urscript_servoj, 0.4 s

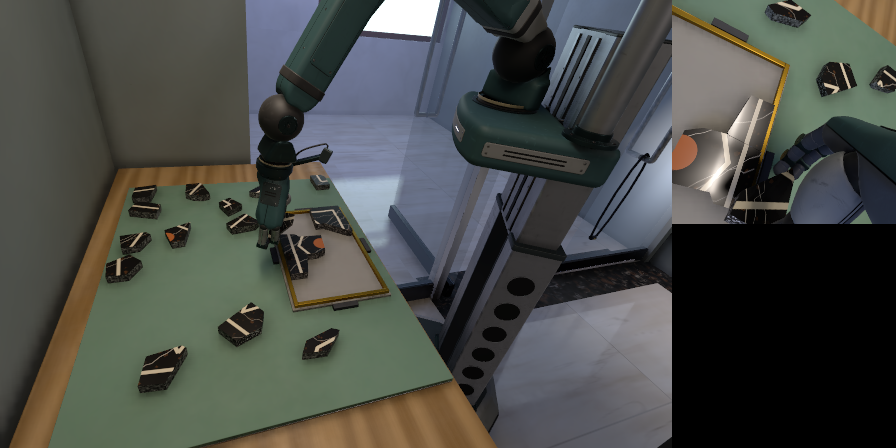R joints -38 54 95 24 -58, 477 296 86, 14 -54 -83, -2 84 -54, 57, tips 15 6 125, 22 73 125, 3 83 125. Torso joints 808. Base. Camera 261 866 515, 13 -82 -56, -97 -23 11
servoj([-0.6574, 0.9503, 1.6543, 0.4107, -1.0123])
rq_move(102)
set_thumb([0.015, 0.006, 0.125])
set_index([0.022, 0.073, 0.125])
set_middle([0.003, 0.083, 0.125])
set_torso([0.808])
set_base([0.000, 0.000, 0.0000])

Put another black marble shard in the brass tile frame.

servoj([-0.6766, 0.9749, 1.6147, 0.6635, -1.4720])
rq_move(141)
set_thumb([0.016, 0.016, 0.124])
set_index([0.021, 0.068, 0.124])
set_middle([0.004, 0.079, 0.124])
set_base([0.000, 0.000, 0.0002])
